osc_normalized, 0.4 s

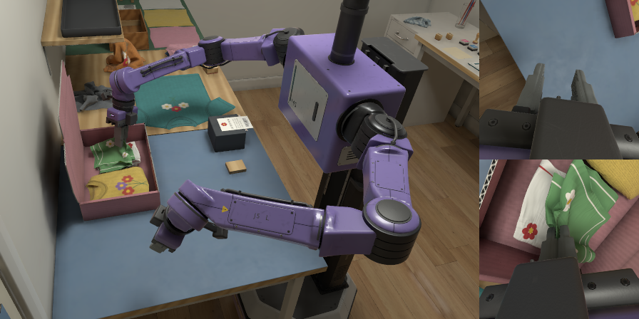R 625 -277 57, 20 19 -96, 70 66 27, 5. L 571 254 187, 24 -42 -87, -57 -79 22, 39. Base. Camera 631 825 896, -28 -71 -64, -95 31 7

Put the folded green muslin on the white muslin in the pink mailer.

[-0.050, -0.050, -0.061, -0.057, 0.057, -0.004, 0.91, 0.000, 0.000, 0.000, 0.000, 0.000, 0.000, 0.17, 0.000, 0.000, 0.000]
